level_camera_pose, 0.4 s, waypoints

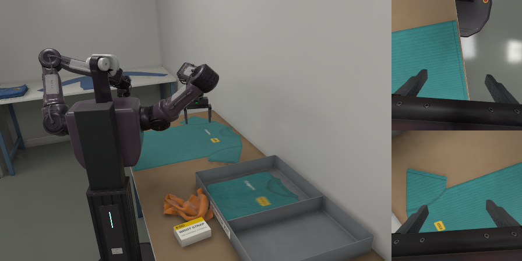R -18 615 1525, 0 100 0, -100 0 -6, 110. L -389 605 1544, 0 100 0, -100 0 -6, 110. Base. Camera 1645, -2 40 92, 100 5 0
R495654631500600500400500494110 L403651636500600500400500494110 B500500500

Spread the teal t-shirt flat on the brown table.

R506656640507600504404505527110 L405654636500600500412500453110
